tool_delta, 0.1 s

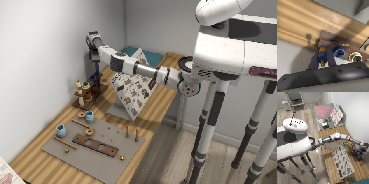R -259 955 1402, 0 100 0, 15 0 -99, 24. Base. Camera 1126, 1 64 77, 100 -1 0

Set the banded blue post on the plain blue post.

R500500502501500560477
